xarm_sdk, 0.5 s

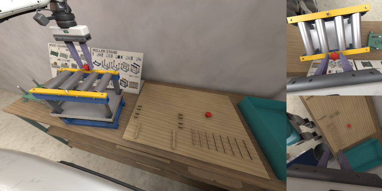R 381 -341 344, 0 0 -100, 81 -59 0, 35. L 500 418 294, -1 1 -100, -17 99 1, 43. Base. Head 15 45. Camera 148 22 532, 68 19 -71, 27 -96 0
right.set_servo_cartesian([380.6, -340.7, 343.8, -179.9, -0.3, 54.1])
right.set_gripper_position(232)
left.set_servo_cartesian([500.2, 418.3, 293.7, 179.6, -0.3, -170.4])
left.set_gripper_position(285)
base.move(0.0, 0.0, 0.0)
head.move(15.4, 45.3)

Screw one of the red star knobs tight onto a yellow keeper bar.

right.set_servo_cartesian([380.8, -340.7, 343.5, -179.9, -0.3, 54.1])
left.set_servo_cartesian([500.4, 418.3, 293.4, 179.9, 0.3, -109.5])
